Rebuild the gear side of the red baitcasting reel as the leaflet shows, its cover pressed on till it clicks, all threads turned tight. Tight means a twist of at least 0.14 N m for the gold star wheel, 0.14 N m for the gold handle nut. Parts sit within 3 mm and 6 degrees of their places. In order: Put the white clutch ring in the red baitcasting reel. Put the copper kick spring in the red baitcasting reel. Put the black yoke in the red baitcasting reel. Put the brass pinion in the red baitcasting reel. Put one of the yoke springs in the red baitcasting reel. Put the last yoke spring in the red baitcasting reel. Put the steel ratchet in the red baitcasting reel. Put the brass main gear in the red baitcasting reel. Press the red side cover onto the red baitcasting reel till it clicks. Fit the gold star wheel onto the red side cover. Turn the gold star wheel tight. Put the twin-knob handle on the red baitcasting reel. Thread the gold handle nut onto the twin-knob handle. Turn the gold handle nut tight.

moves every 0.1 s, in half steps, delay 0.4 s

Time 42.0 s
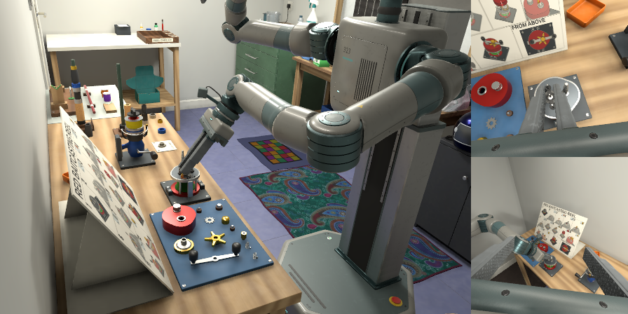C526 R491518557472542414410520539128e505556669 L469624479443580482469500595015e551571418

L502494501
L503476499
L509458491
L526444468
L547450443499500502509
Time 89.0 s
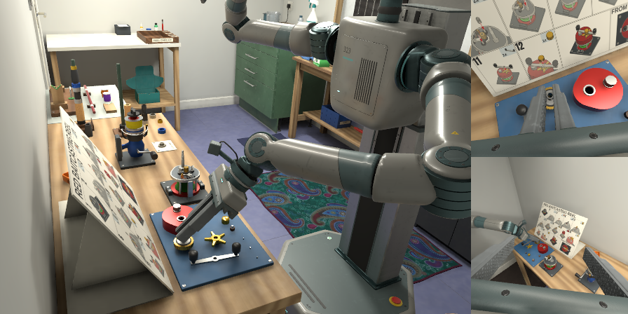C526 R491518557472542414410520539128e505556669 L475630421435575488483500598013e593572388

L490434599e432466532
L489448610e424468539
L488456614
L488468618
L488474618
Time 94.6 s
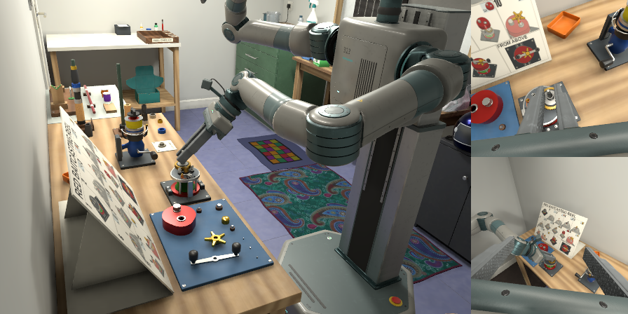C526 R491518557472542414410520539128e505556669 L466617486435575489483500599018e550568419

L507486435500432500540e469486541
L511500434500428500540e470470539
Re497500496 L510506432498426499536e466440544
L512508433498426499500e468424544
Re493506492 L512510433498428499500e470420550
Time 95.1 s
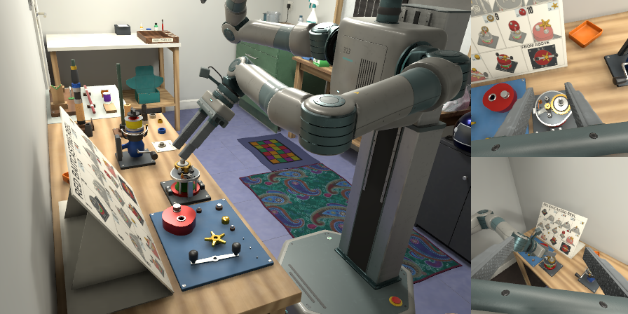C526 R491518557472542414410520539128e505556669 L467610478442575469453500588067e546564423

L511512434500428500500e471428551
L513516435500428500500e475436552
L513518435500428500500e475442557
L512522437500428500500e477458558
L512524437499428502500e477486553
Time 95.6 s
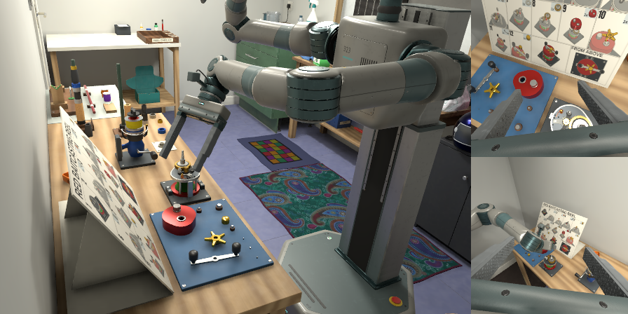C526 R491519557472542414410520539128e505556669 L469613463468575443413501549103e539549433

L513528440499428502500e478506551
L512538442502430501500e478532545
L511546445502434501500e479552543
L509550458500452500500e484560534
L508548475499470502500e487548527
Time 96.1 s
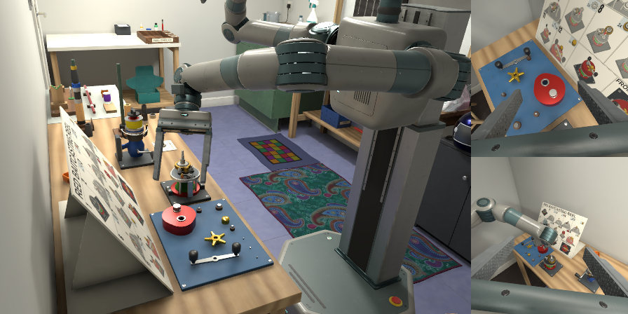C526 R491518557472542414410520539128e505556668 L471618449504575434400500494103e534542445

L506532487
L504514495499496502500
hold
hold
hold
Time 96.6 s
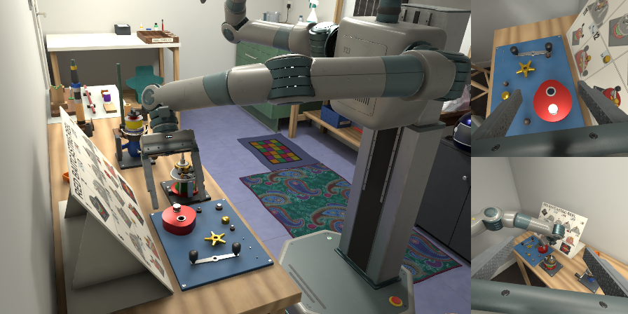C526 R491518557472542414410520539128e505556668 L473628441526575440408500460103e531552451

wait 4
L503512499500500500495
L502524501
L502536501
L500538500
L502536501
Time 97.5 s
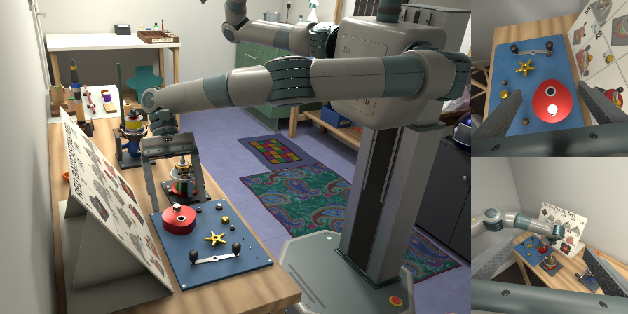C526 R491518557472542414410520539128e505556668 L473628440526575440408500460102e531552451

L502532501
L504520502
L503510499
hold
hold
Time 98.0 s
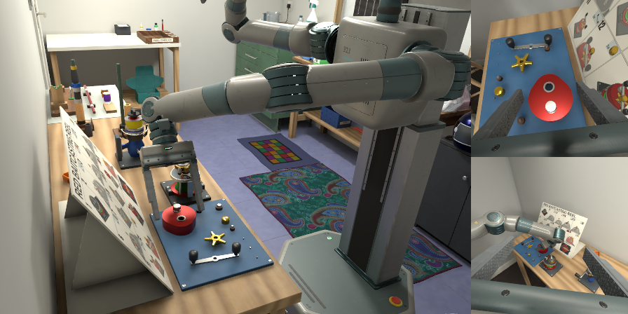C526 R491518557472542414410520539128e505556668 L472635441527575440408500460098e530558453

L503500499500500500460
L503500499500500500460
L503500499500500500460
L503500499500500500490
L503500499500500500490
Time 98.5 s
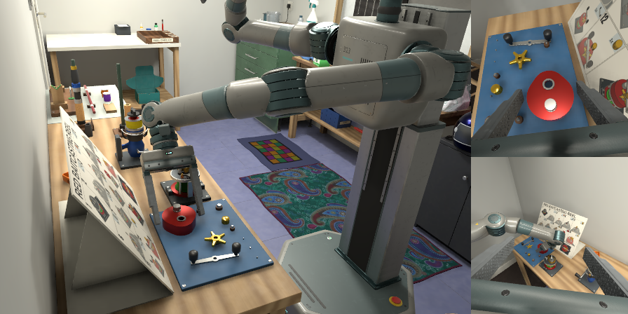C526 R491518557472542414410520539128e505556668 L472637441526575440408500460098e530559453

L502500501500500500490
hold
hold
hold
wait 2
L504482500
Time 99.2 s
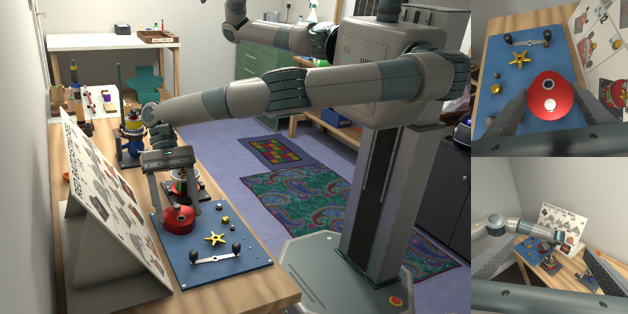C526 R491518557472542414410520539128e505556668 L472637441527575440408501460080e530559454

L504458502499504502500
L501428507501522503500
L499410515502542501500
L499414521501558498500
L498428528501568498500
L498446532501572498500
L496456531500572500500
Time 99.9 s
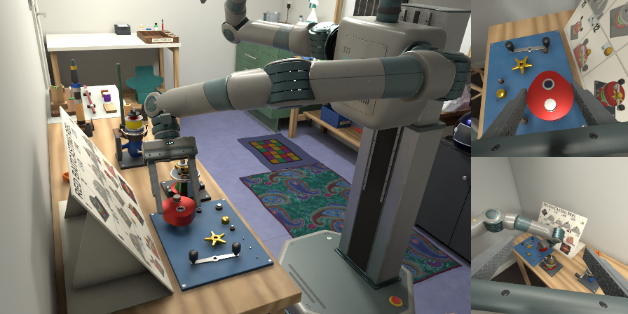C526 R491518557472542414410520539128e505556668 L472626442518575437404499472080e532549448

L496464531500572500500
L496470531500572500500
L497474534501572498500
L499476535501572498500e544464446
L499478535502572501500e546468445
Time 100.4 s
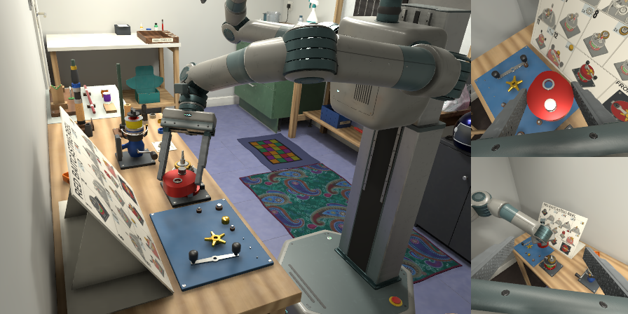C526 R491518557472542414410520539128e505556669 L471613449483575436403500526080e540533436

L499480535502574501500e550474442
L499484535502574501500e553480439
L499486535500574500500e555484440
L498488537500572500500
L500488538501572498500
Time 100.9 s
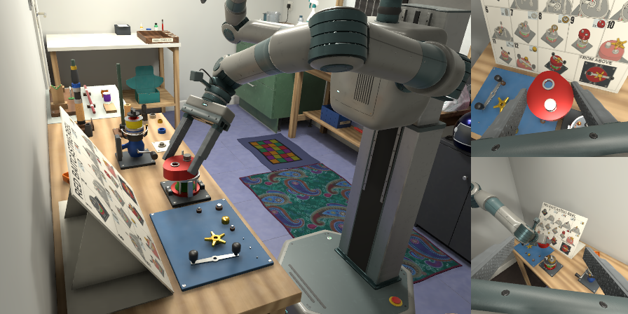C526 R491518557472542414410520539128e505556668 L469607458449575458437500578080e550525424

L500488538503574499500e555500444
L502490537502574501500e555494451
L502492537502574501500e548490461
L504496537502572501500e536486475
L502496532502566501500
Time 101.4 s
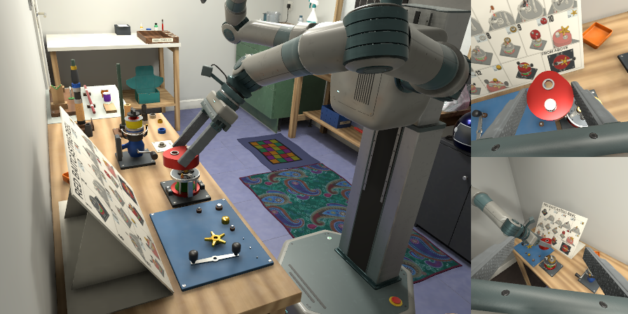C526 R491518557472542414410520539128e505556668 L469604465436576489483501599080e562523411

L504496529500558500500e511468505
L503496526500552500500e502472510
L501496525500548500500e499508497
L502500523500548500500e500560476
L504502524502548501500e499602464
